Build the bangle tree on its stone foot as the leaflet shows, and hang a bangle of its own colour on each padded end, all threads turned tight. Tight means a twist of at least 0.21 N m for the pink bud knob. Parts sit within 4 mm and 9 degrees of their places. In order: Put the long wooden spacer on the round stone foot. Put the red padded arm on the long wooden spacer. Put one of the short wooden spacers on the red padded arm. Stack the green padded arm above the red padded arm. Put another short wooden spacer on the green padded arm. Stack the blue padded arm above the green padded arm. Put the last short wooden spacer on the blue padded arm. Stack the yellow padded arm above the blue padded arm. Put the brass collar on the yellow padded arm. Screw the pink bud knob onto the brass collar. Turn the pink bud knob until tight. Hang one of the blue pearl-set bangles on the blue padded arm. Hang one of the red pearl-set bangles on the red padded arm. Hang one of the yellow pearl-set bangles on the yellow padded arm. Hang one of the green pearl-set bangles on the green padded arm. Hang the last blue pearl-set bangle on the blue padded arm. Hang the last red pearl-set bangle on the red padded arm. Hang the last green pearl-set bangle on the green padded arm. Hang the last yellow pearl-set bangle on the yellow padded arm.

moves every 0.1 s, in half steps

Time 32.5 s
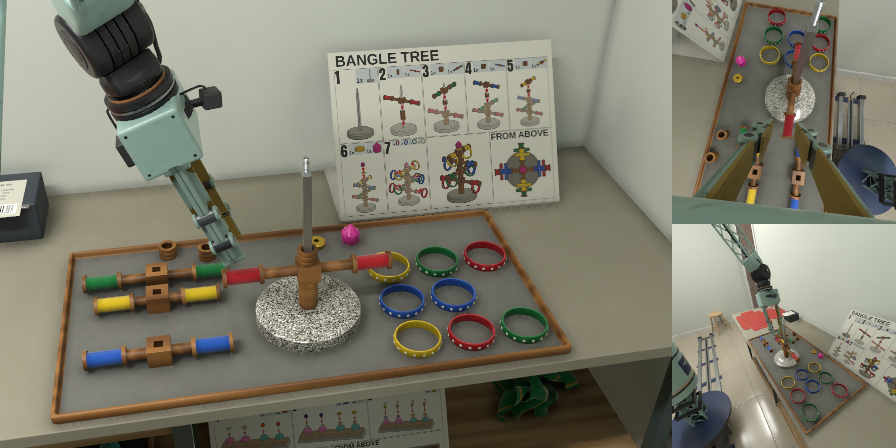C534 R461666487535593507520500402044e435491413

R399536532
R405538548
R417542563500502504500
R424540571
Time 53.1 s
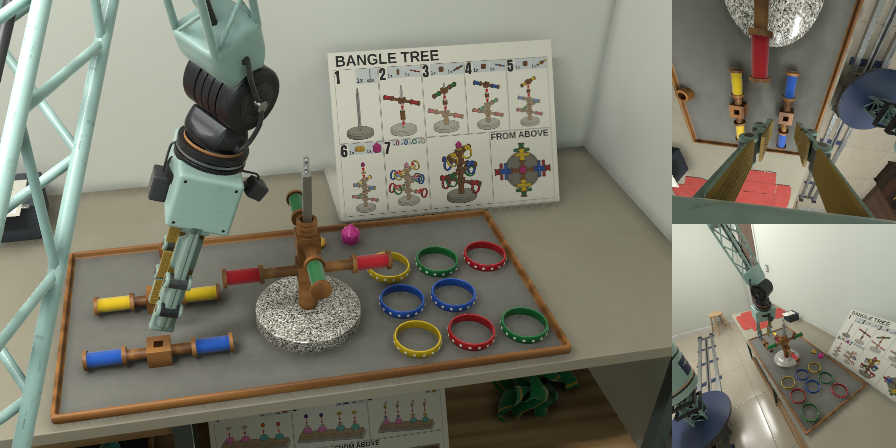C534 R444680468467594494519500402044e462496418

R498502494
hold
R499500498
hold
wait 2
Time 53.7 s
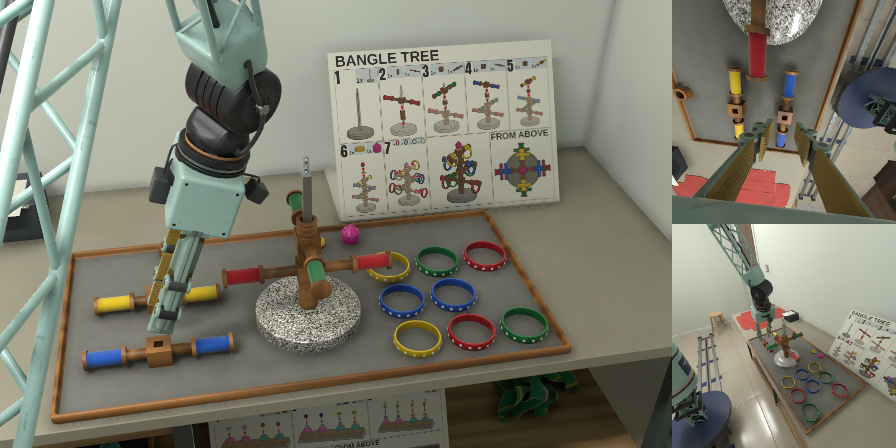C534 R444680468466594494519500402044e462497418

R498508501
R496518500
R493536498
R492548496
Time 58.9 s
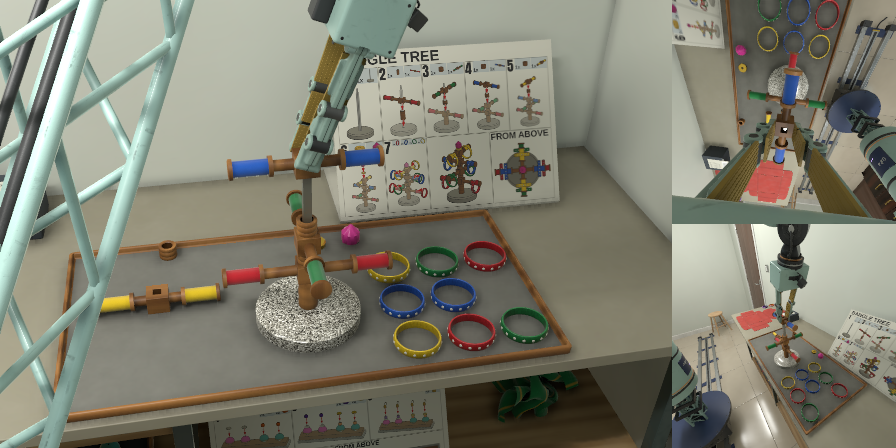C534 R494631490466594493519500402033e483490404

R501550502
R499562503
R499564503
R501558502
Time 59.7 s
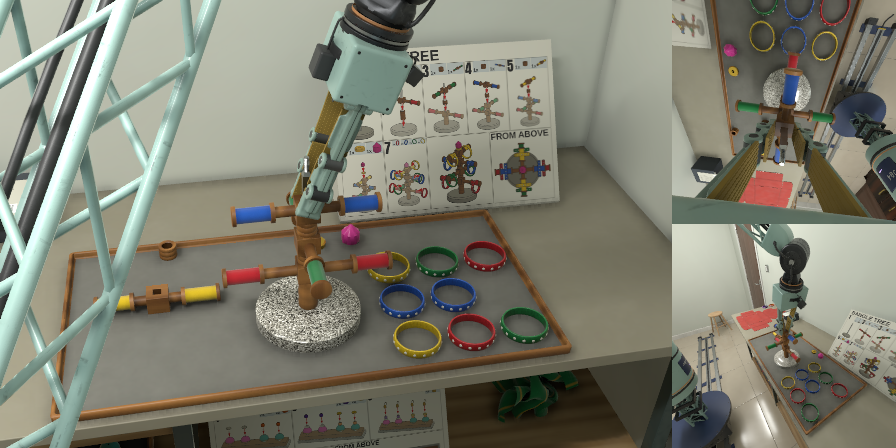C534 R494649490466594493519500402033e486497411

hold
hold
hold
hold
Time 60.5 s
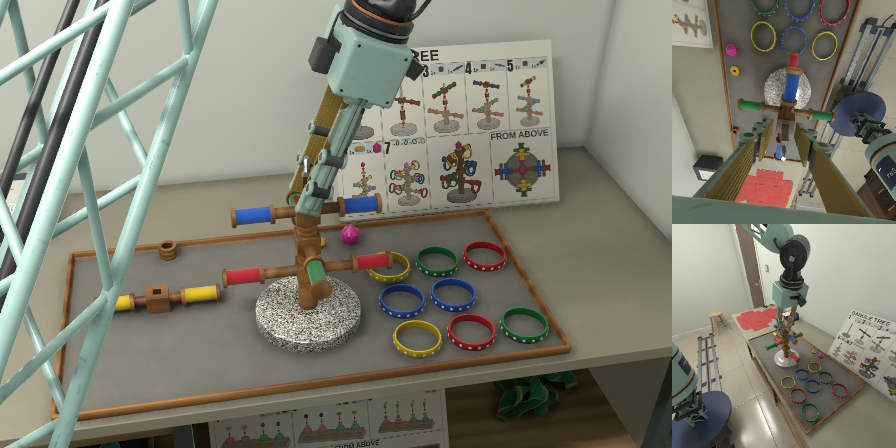C534 R494647491466594493519500402044e485496410

R497426499
R489414500
R481416501501500497500
R472438506
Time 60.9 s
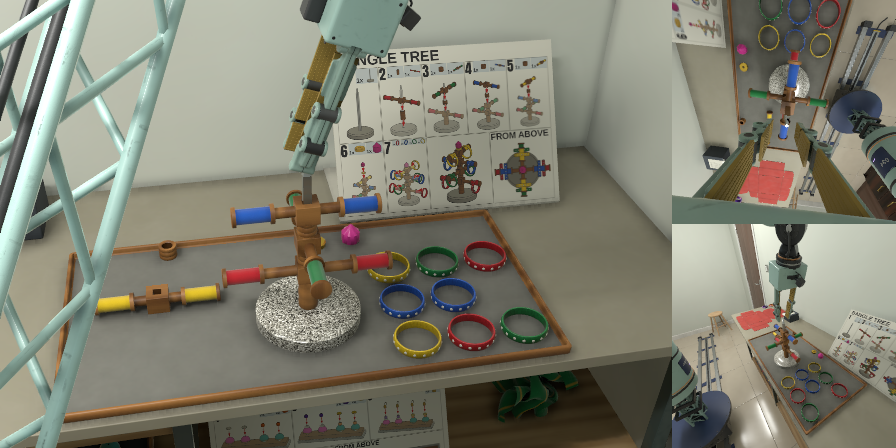C534 R491628491467594495519501402044e481488403

R460466508504502499500
R448508520505504496500
R434532523507504495500
R428554529506504493500
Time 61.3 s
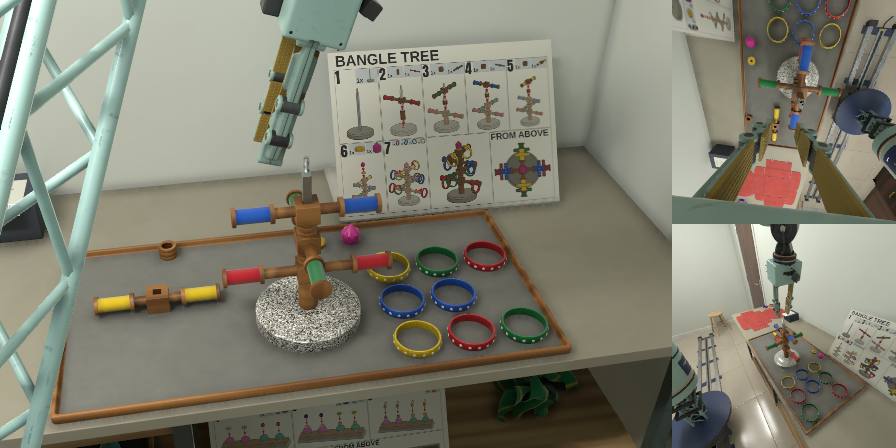C534 R479630495470596499517504401044e474485401

R428566531507506491500
R427572534507504491500
R430574535507502491500
R434578540505502490500
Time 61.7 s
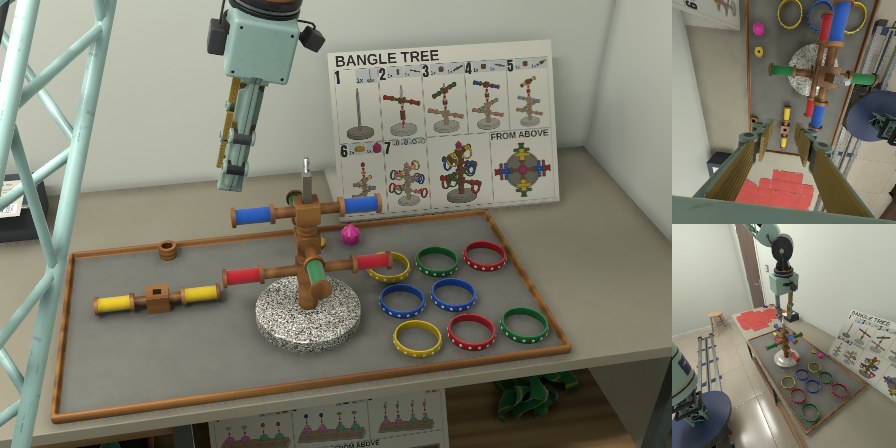C534 R464646502477597502515506401044e465489408

R434578540505502490500
R434576540505500490500
R434576542504500488500
R436576545501500487500
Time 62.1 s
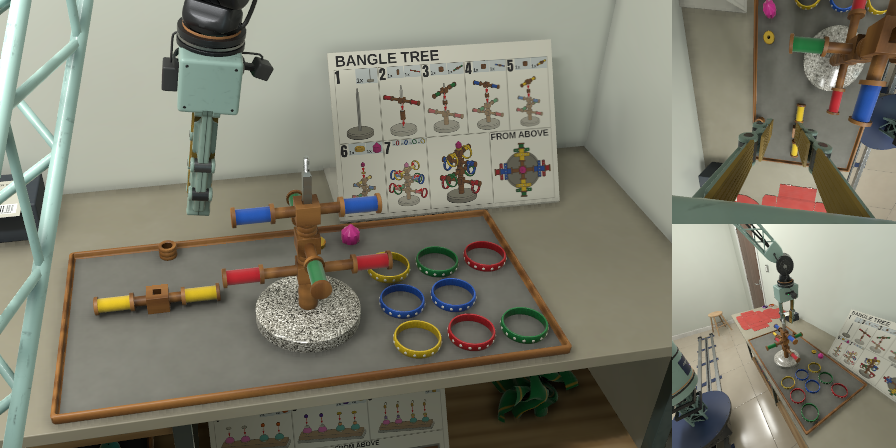C534 R450662511486599503515505401044e455497420

R437576547501498487500
R441574552501496485500
R443570553498496484500
R449560553497496486500
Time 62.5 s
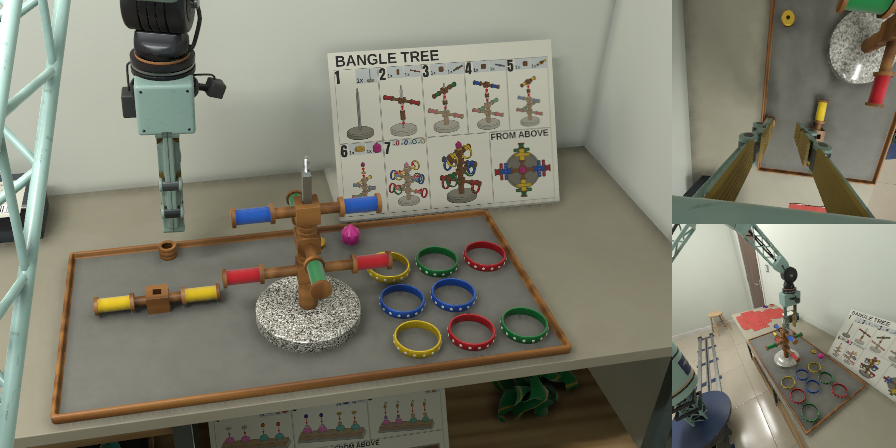C534 R438677522496600500518500402044e442511433

R460544547498498490500
R475522535502498495500
R485508523
R495500510
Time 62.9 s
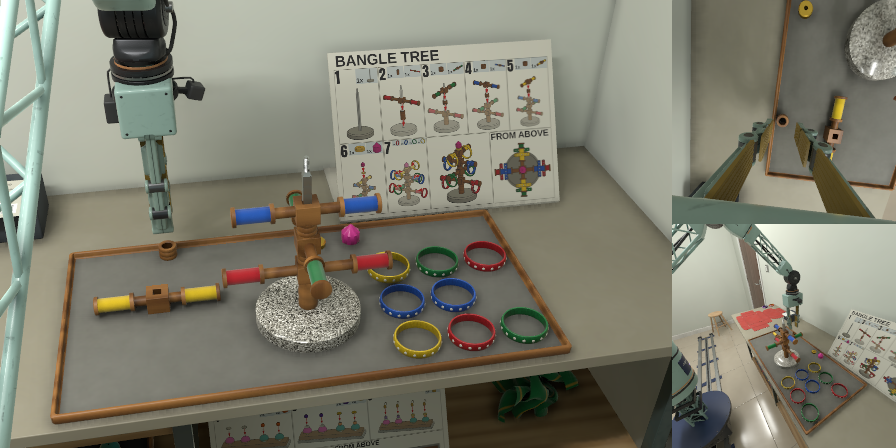C534 R432681528500600499519499402044e436520440

R500500506
hold
hold
R500500500500500500500
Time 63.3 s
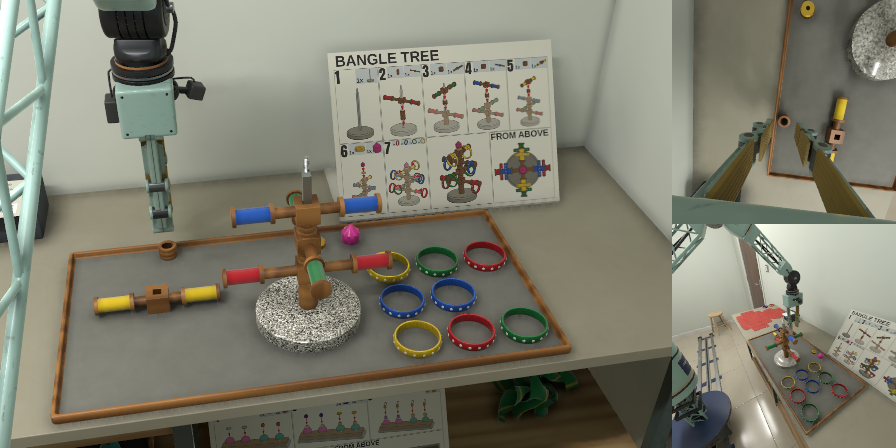C534 R432682529500600500519500402044e436519440

hold
hold
R500508500
R500518500
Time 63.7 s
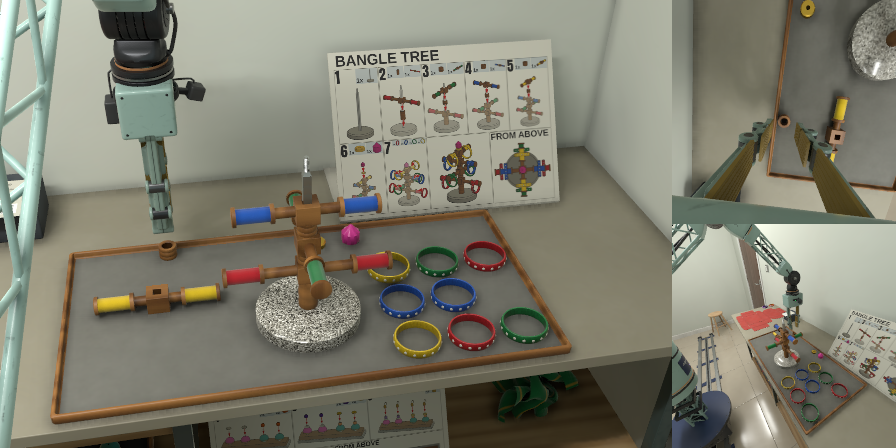C534 R432683529500600500519500402044e436520440

R500536500
R500548500
R500552500
R500544500
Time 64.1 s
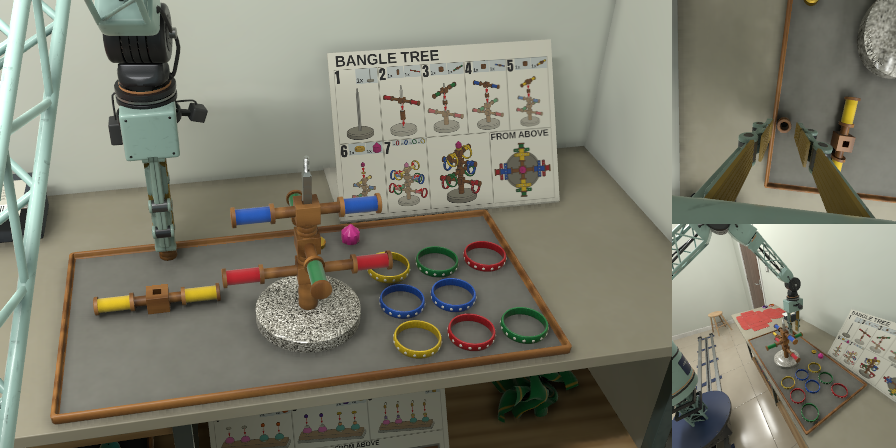C534 R432691529500600499519499402044e436525443

R500532500502500499500
R500522500502500499476
R500510500
hold
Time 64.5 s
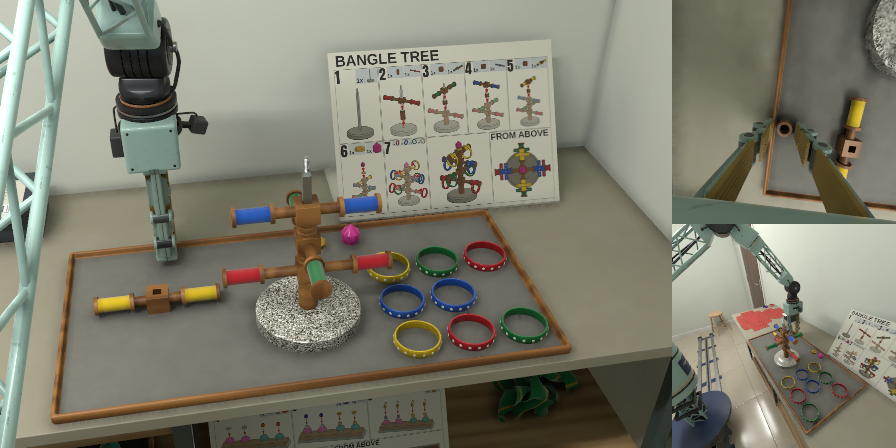C534 R432696529500600500519500402039e436528445

hold
hold
hold
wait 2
R500488500
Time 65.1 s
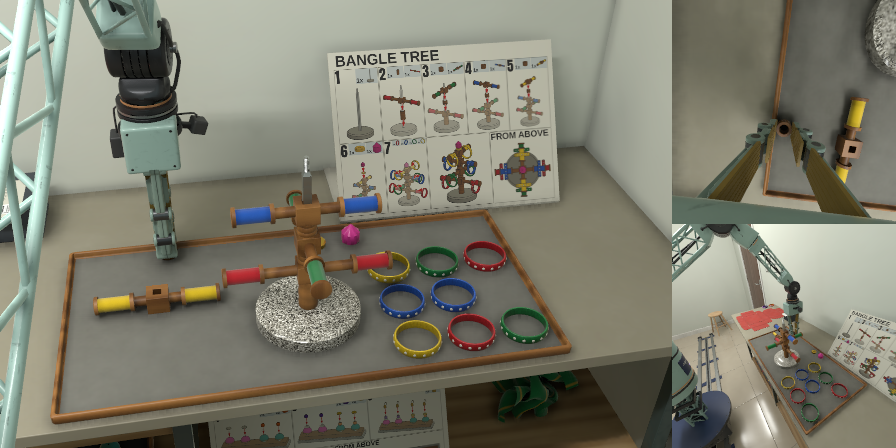C534 R432696529500600500519500402029e436528445

R502472499
R512446493
R524426485
R540414474
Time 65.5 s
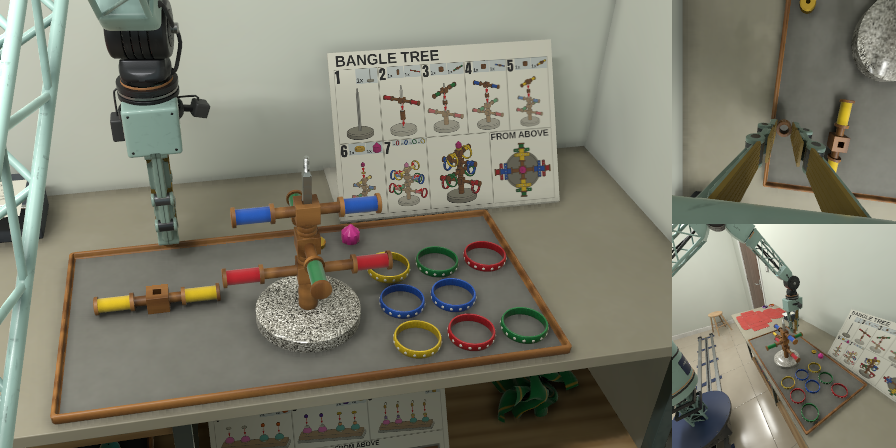C534 R435686527500600501519501402029e437520440

R550410468
R556412462496500500500
R559414459494498500500
R561416458
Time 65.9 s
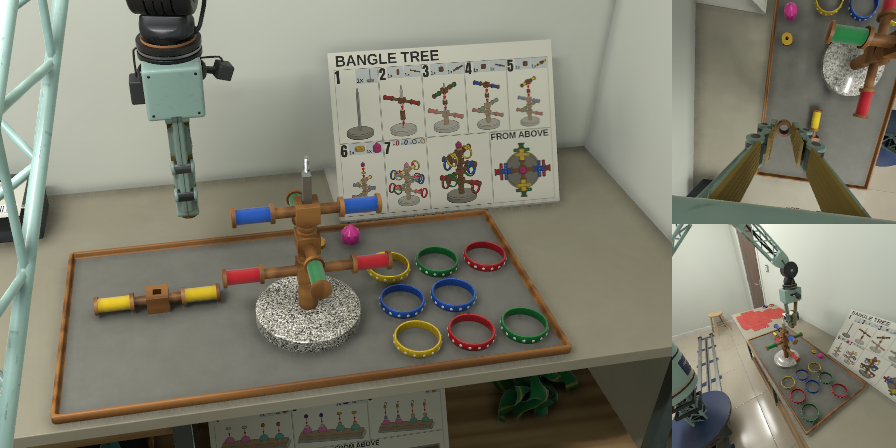C534 R446667520500600501520501402029e444506429

R563416457493498498500
R562416453
R562418453
R562418453
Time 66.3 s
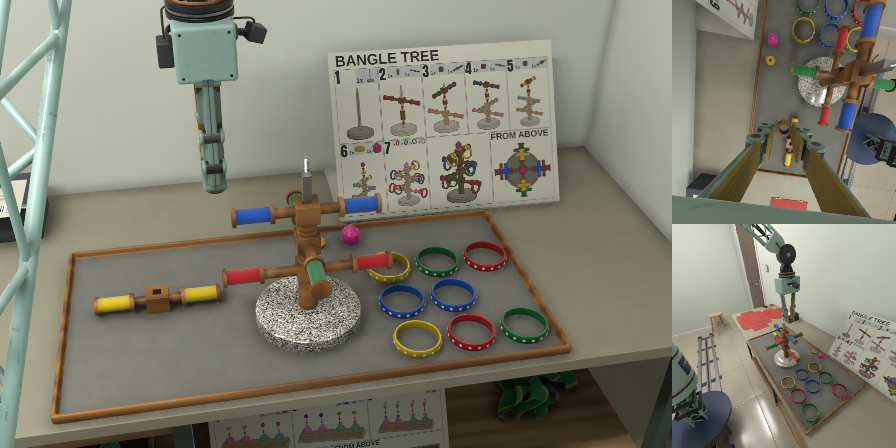C534 R459649510500600500521500402029e451494416

R564420455
R565422452
R567424451497500499500
R572428452499502498500
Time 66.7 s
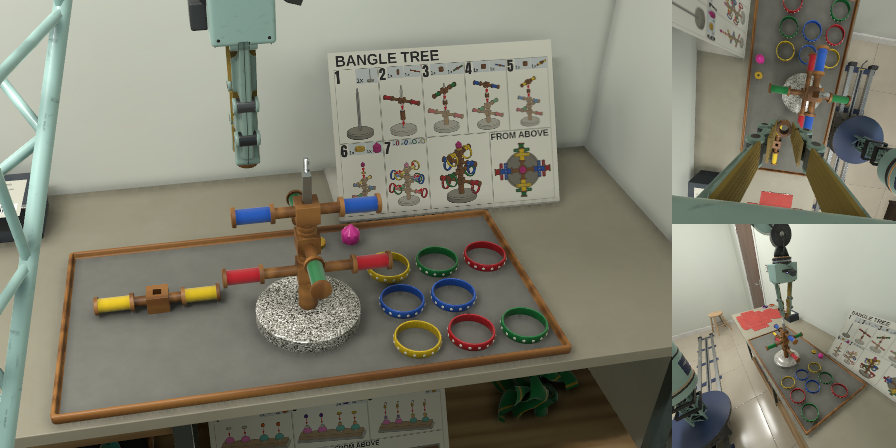C534 R471634501500600500521500402029e457483403

R574436453499504498500
R574454459
R567474468
R551494481497500499500
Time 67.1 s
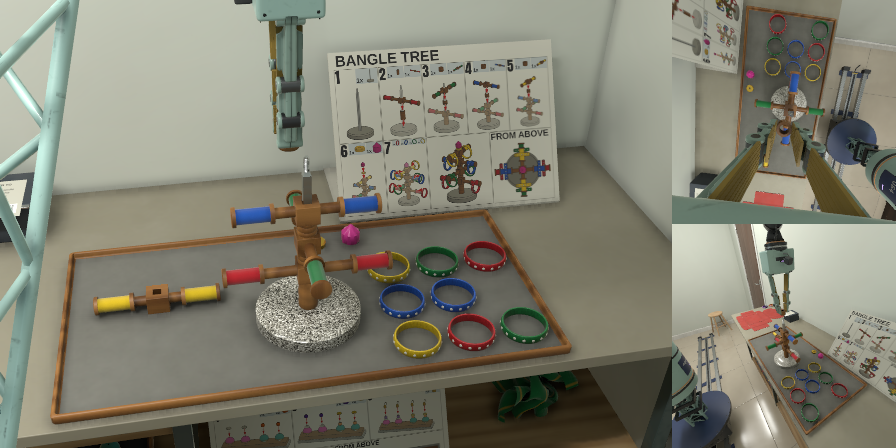C534 R488622492499600501519501402029e463477393

R531502491
R514504497
R506502498
hold
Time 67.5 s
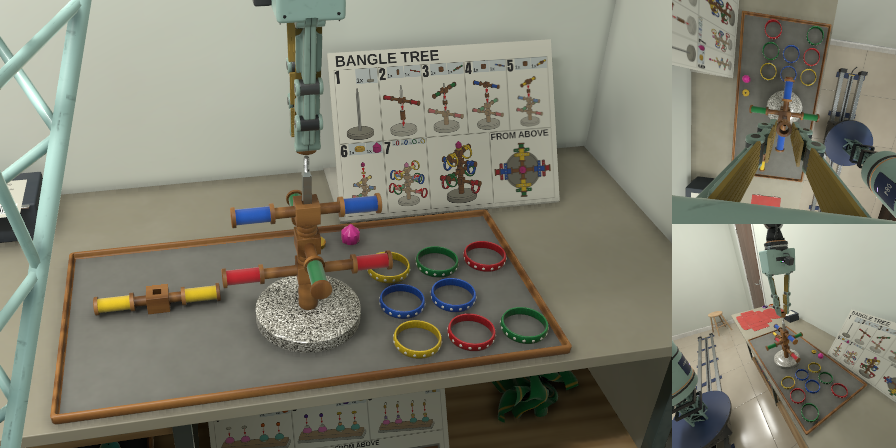C534 R493622490500600500519500402029e465477392

hold
hold
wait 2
R500508500
R502518499
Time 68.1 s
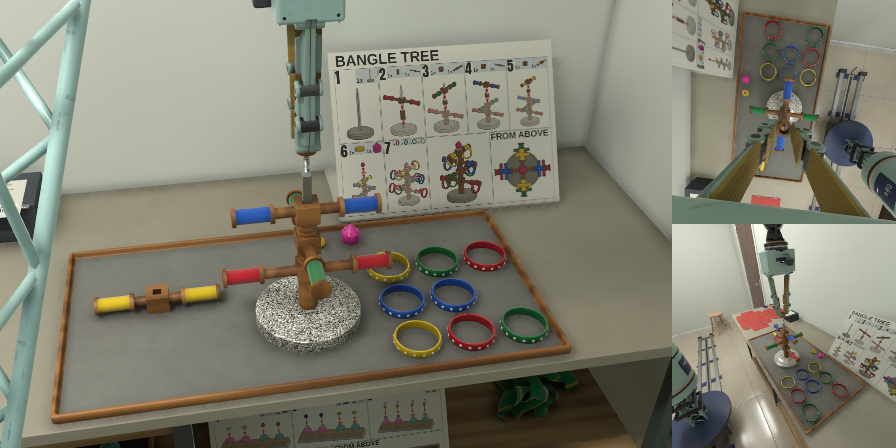C534 R493623490500600500519500402029e465477393

R500526500
R500528500
R500530500
R500532500
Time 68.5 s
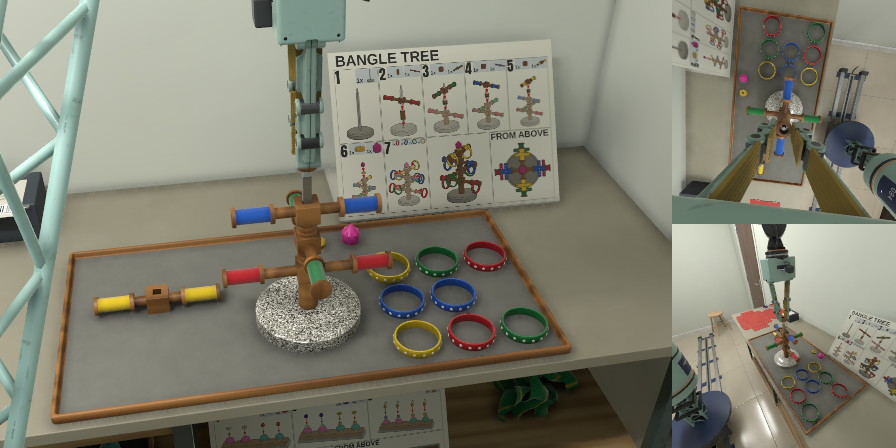C534 R493630490500600500519500402029e466479395

R500532500
R500536500
R500544500
R500548500
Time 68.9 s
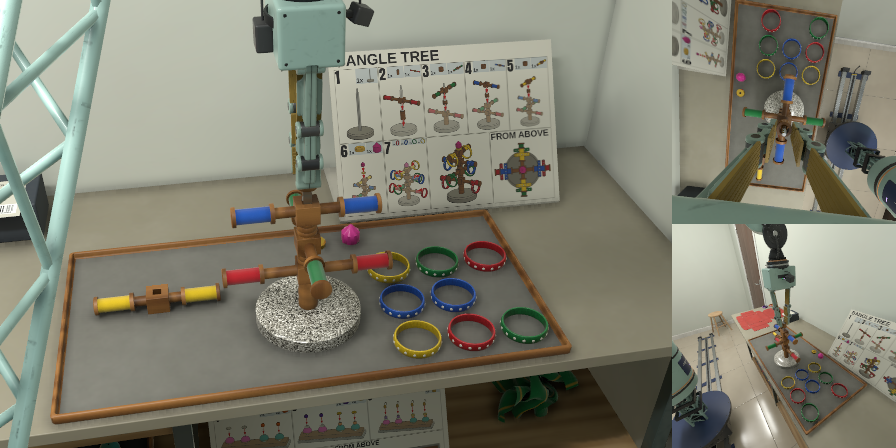C534 R493638490500600500519500402029e467482399

R500538500
R500522500
R499510498
R500506500500500500515
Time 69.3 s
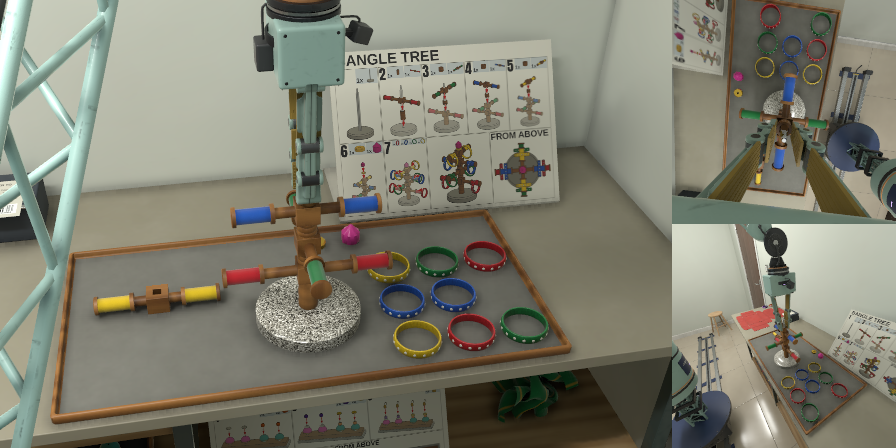C534 R493643490500600500519500402029e468484401

hold
hold
hold
hold
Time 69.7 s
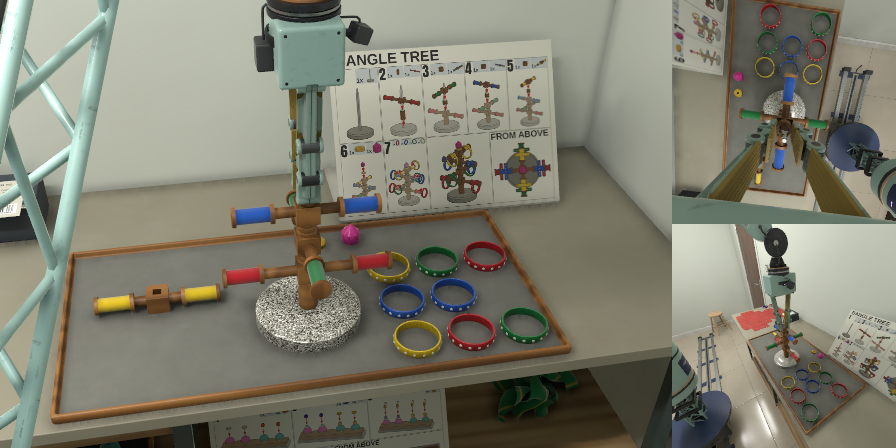C534 R493643490500600500519500402030e468484402

hold
hold
hold
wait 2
R500488500
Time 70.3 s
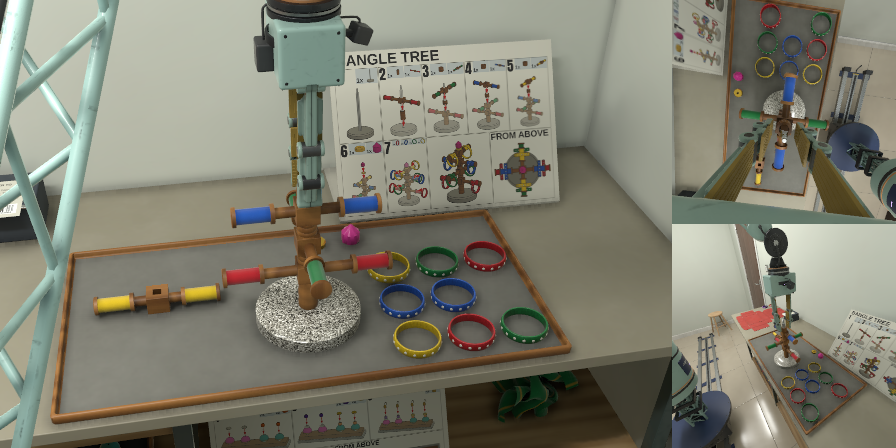C534 R493643490500600500519500402044e468484402

R499470498
R495444498
R489426498
R474428499
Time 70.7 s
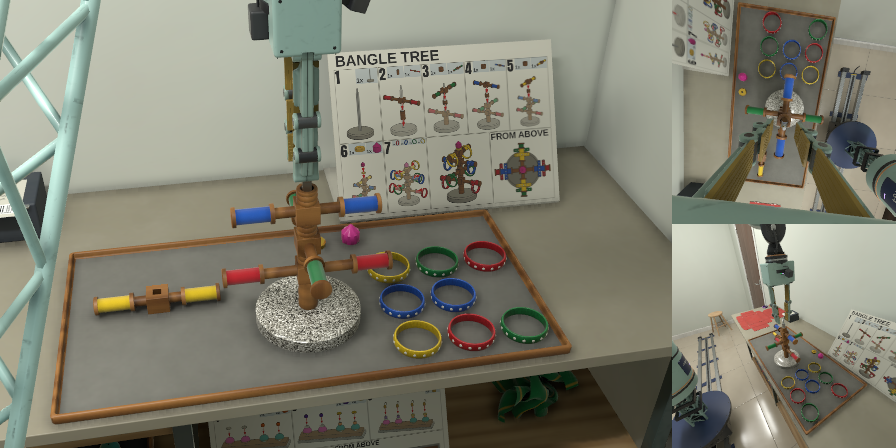C534 R491630490500600500519500402044e466480396

R458450496501500502500
R437484492500498504500
R420510487500496506500
R411536491500494506500
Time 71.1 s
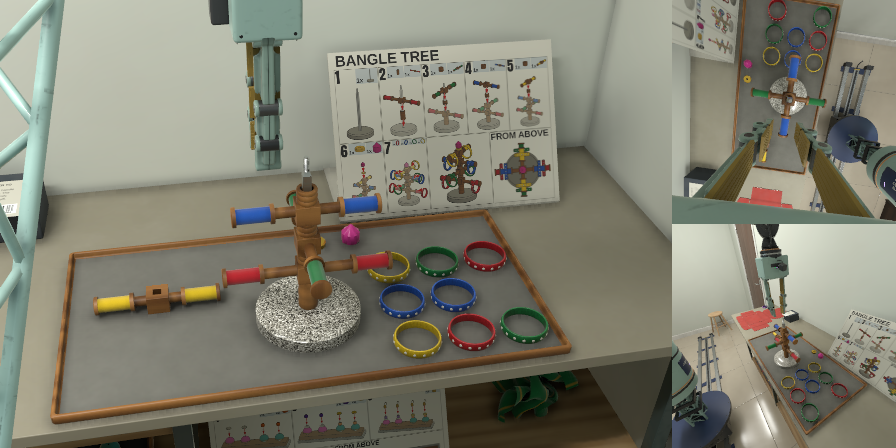C534 R477628488498600501521502402044e460476392

R407556490
R410570493500498504500
R415576496500498504500
R422578497
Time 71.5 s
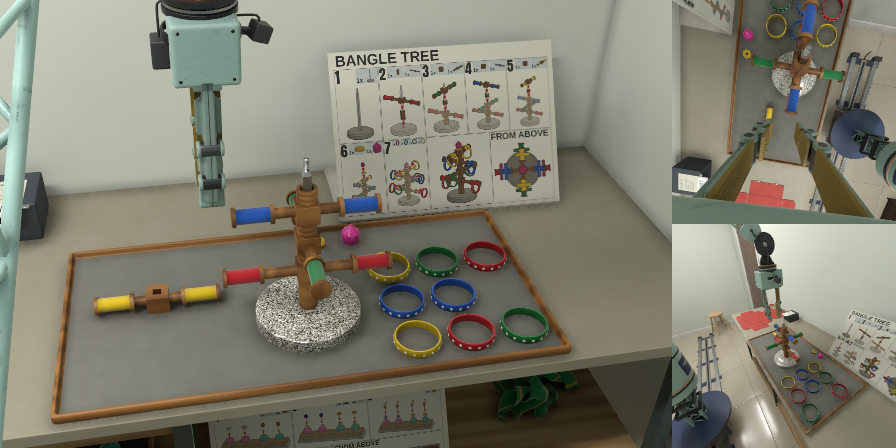C534 R458643486497600501523501403044e452479397

R424584503
R428588508500502500500
R434592512499504498500
R439594519501504497500
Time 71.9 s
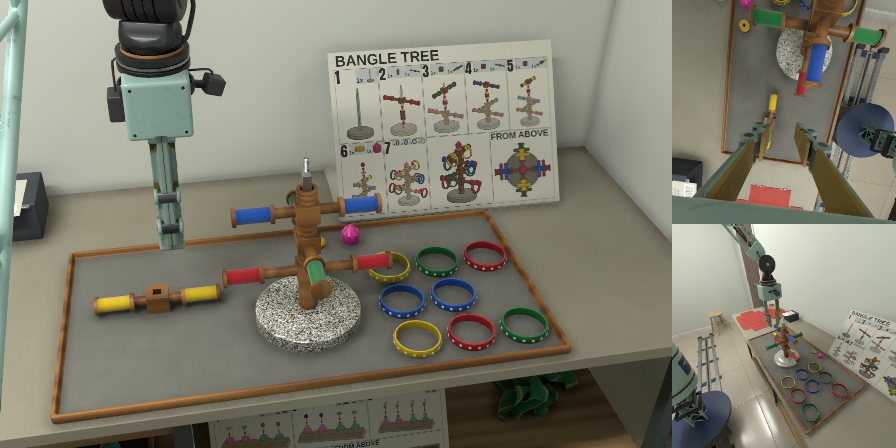C534 R443662488498600499521500402044e444487409

R447590524501504497500
R458582531501504497500
R470570533
R482544526
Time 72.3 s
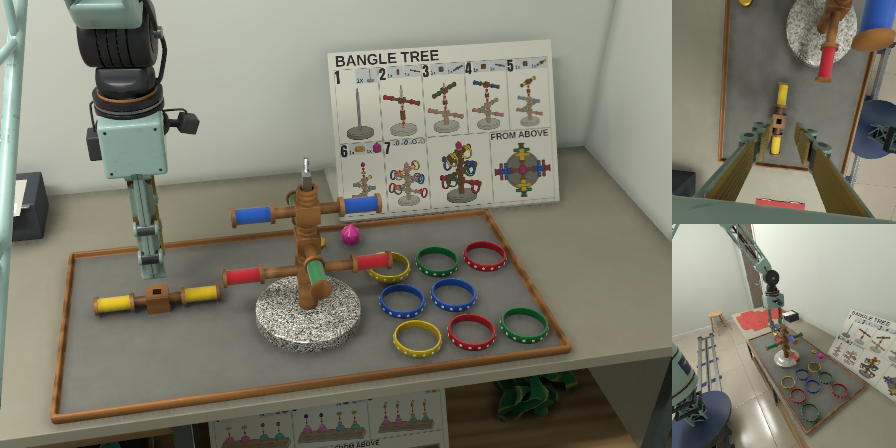C534 R436677493501600499519498402044e437499422

R491524516
R497510510
hold
hold
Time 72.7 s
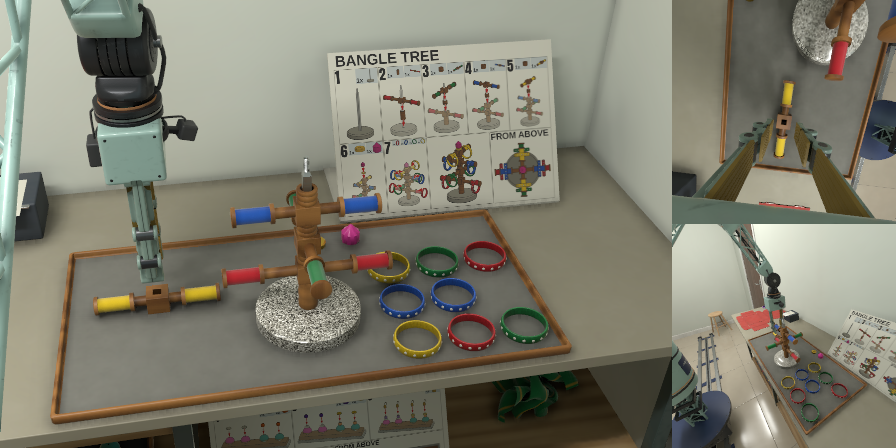C534 R434681496500600499519499402044e437502425

R500498500
hold
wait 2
R500508500
R500518500
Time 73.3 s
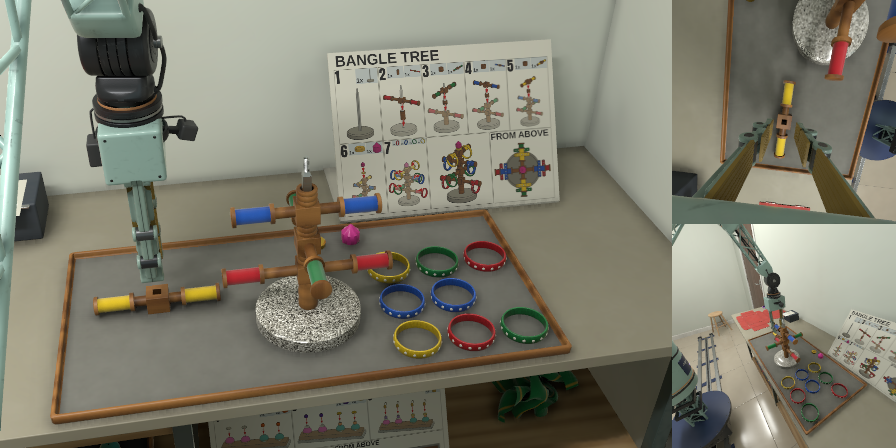C534 R434681496500600500519500402044e437502425

R500536500
R501548502
R500552500
R500546500
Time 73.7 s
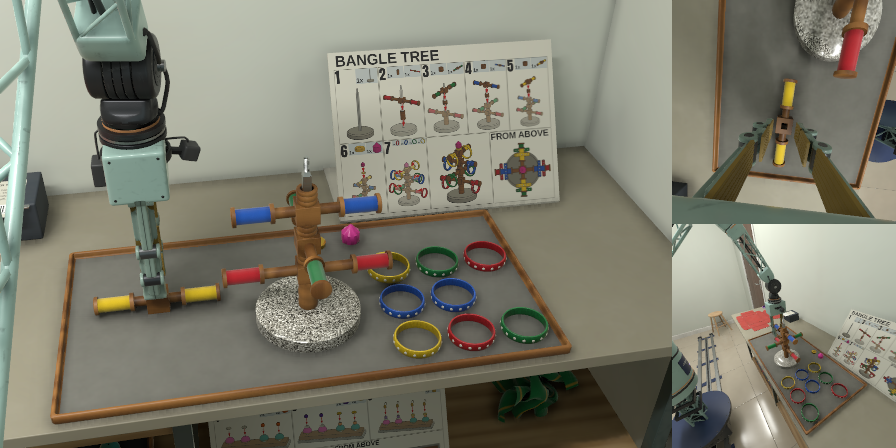C534 R434690496500600499519499402044e437508430

R500532500502500499500
R500522500502500499480
R500510500
hold
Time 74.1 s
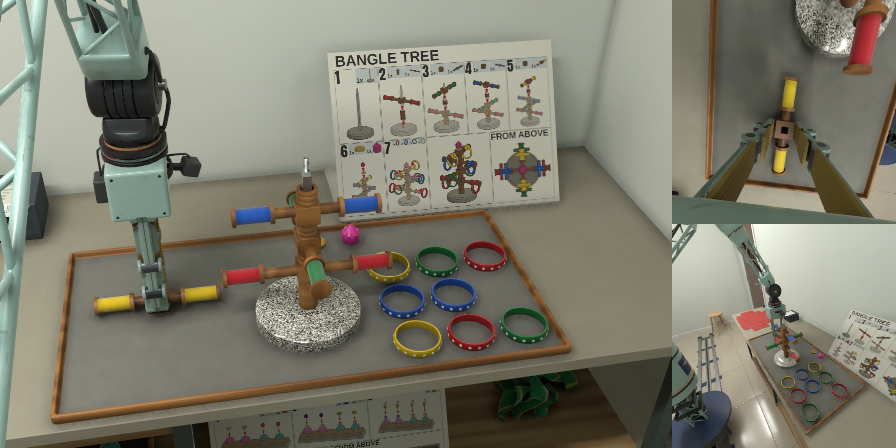C534 R434695496500600500519500402041e436511433

R500502500
hold
hold
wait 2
R500488500
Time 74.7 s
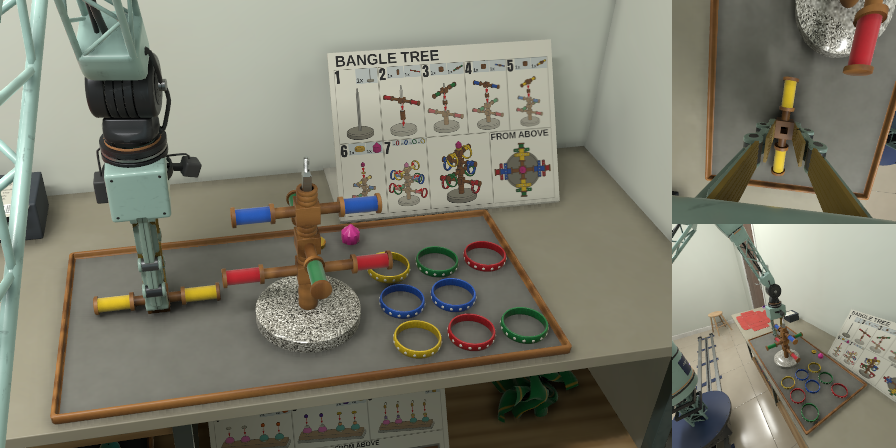C534 R434696496500600500519500402033e436511433

R502472499
R503446501500494500500
R505426507500486500500
R510416509499476498500
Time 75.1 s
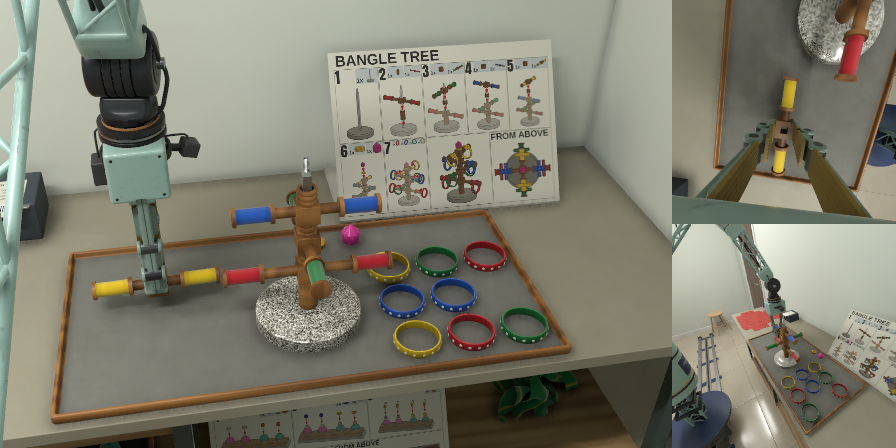C534 R435685497500600501524501403033e437504427

R516418509501468497500
R522424507501464497500
R527428505501462497500
R531428503499462498500
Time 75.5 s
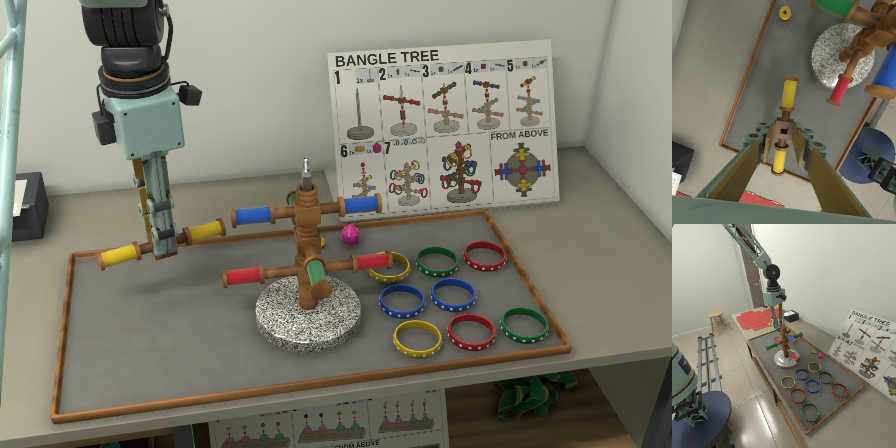C534 R439669498501600503548502412033e439495418

R534430500499462498500
R538430499499462498500
R540430498501462497500
R545432494499464498500
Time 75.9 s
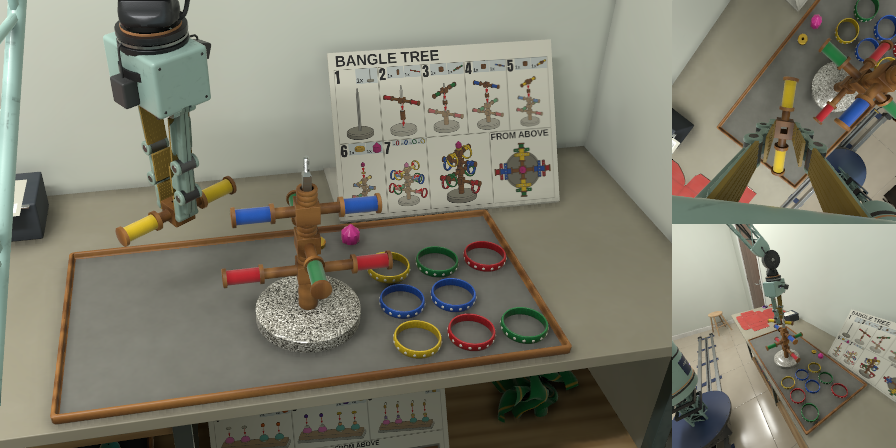C534 R447653498501600504571502430033e444487409

R548432493499464496500
R550436492499462496500
R552436491497462497500
R554440490497464499500
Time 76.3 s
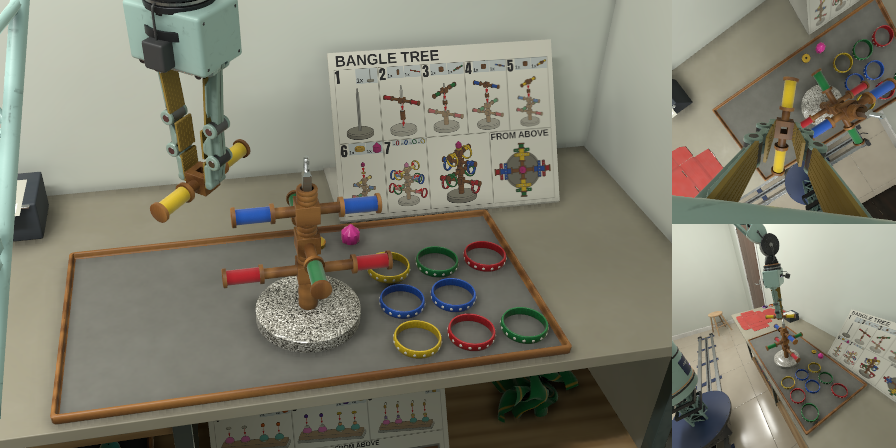C534 R458639496501600504588501452033e449481401

R557442487497464499500
R559448486499462498500
R559450486497462497500
R559456486497464497500
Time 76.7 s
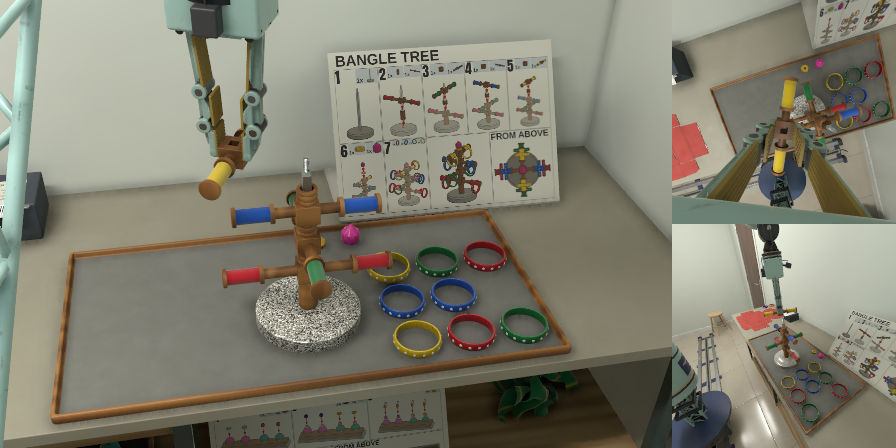C534 R468629494500600504597500475033e455477394

R560460488495464498500
R562468488497462499500
R562478489496464500500
R560488490496468500500
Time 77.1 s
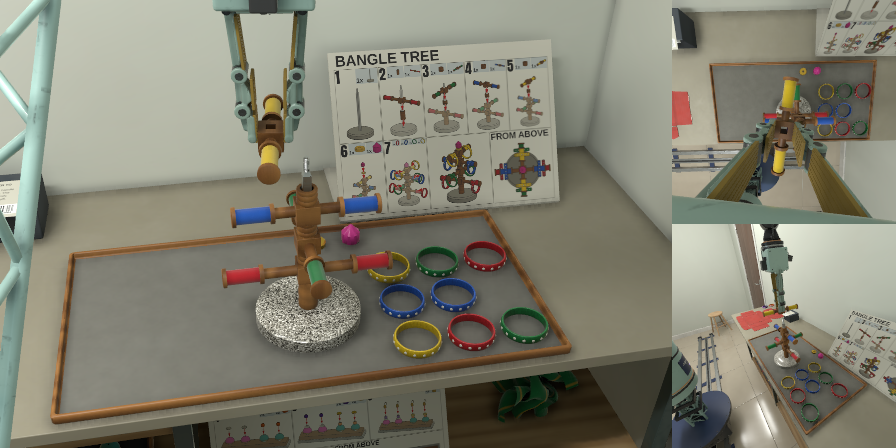C534 R483620491500600501600500506033e460475391

R555498494497474499500
R541508495499484498500
R525508499
R513506500
